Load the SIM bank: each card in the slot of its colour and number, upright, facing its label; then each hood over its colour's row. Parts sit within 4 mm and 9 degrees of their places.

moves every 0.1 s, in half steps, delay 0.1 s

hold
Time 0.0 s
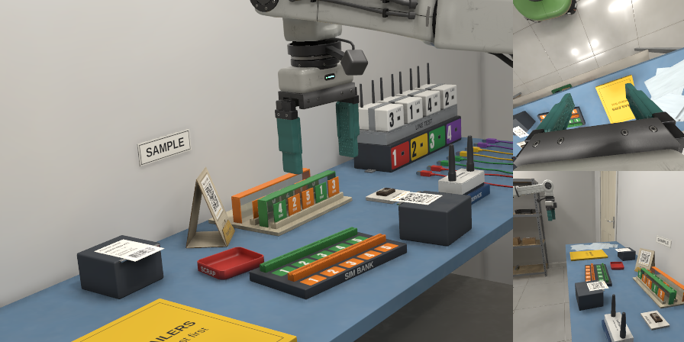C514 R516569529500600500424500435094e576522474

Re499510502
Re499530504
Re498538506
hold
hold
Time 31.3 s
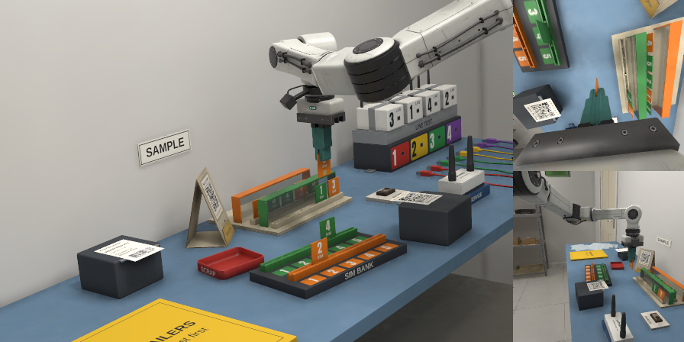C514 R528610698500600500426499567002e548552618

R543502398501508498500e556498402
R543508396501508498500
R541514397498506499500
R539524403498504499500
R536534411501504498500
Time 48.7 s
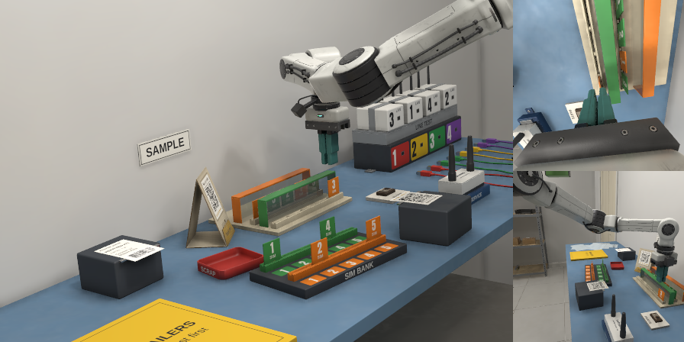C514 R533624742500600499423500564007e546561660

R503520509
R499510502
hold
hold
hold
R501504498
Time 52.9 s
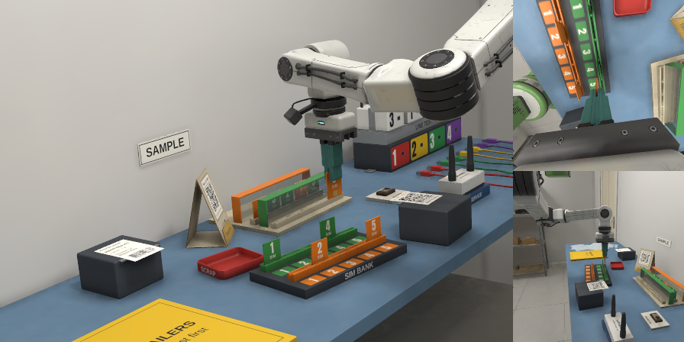C514 R528611658500600500431500572002e571556588

R493544410
R496554432500502500500
R497558461e526514491
R497556482
R499542496
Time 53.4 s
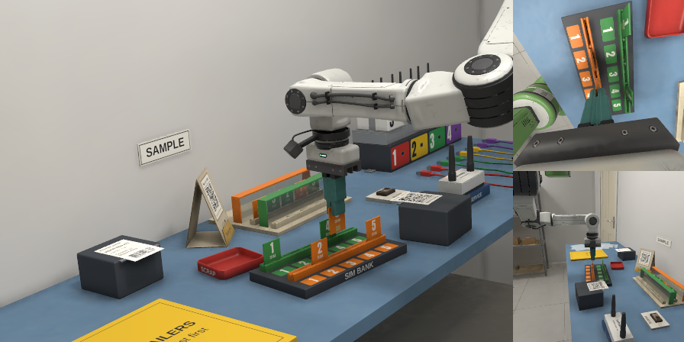C514 R527623638500600500432500574002e585558579

R501526498
R500512500
hold
hold
hold
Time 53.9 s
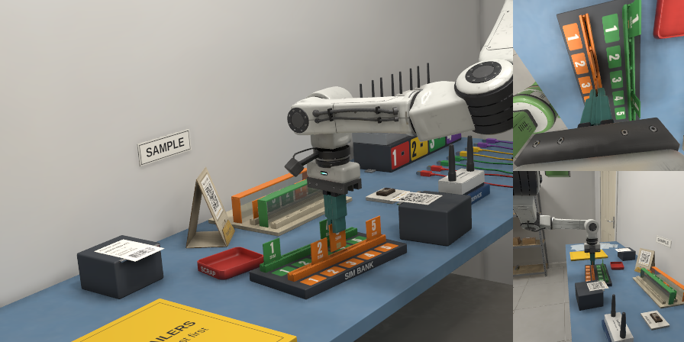C514 R527630637500600500432500574002e586560580

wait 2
R502504501
R503508499
R501510498
R500510500
R500512500
R500512500
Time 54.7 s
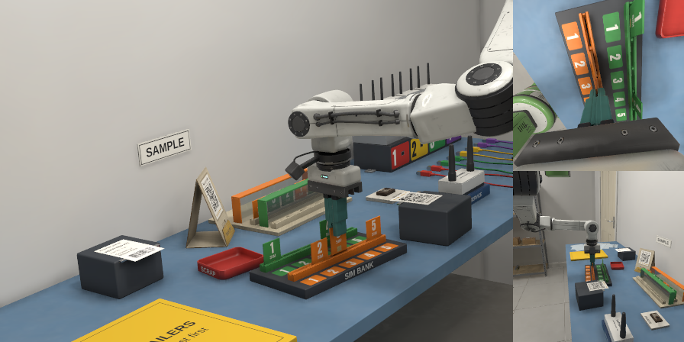C514 R527632637500600500432500574002e586561580

R500512500
R500512500
R500514500
R502514501
hold
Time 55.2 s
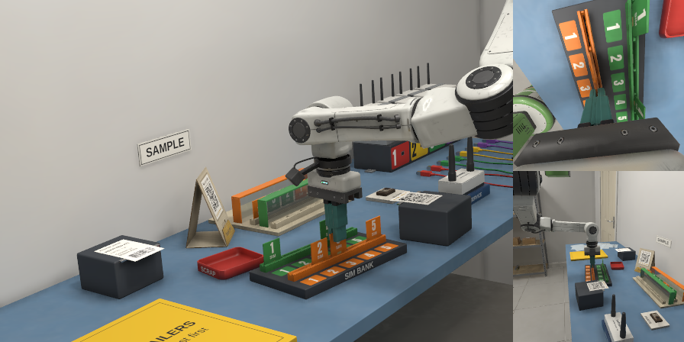C514 R527635637500600500432500574002e587563581

hold
R500500500
hold
hold
hold
R500500500500500500514
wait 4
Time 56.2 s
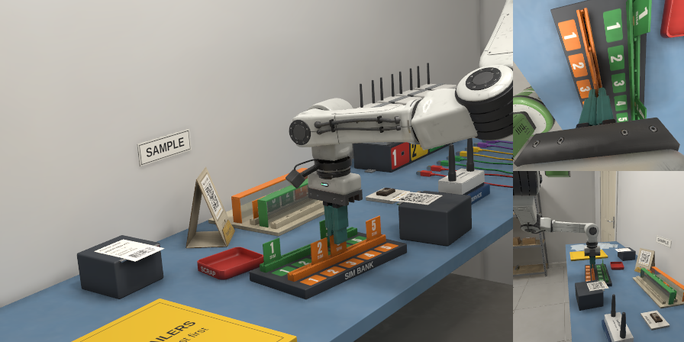C514 R527635637500600500432500574009e587563581

hold
hold
R500492500
R502482501
R499462504
R494446511500500500494
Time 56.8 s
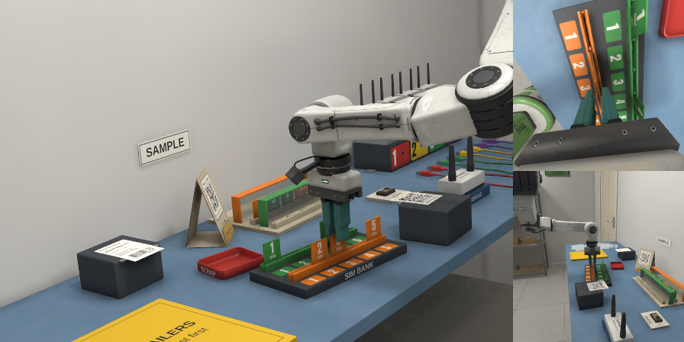C514 R527633637500600500432500574016e586562580

R484440531
R477446554500498500500
R466456575
R457468591500496500500
R452478600500494500500
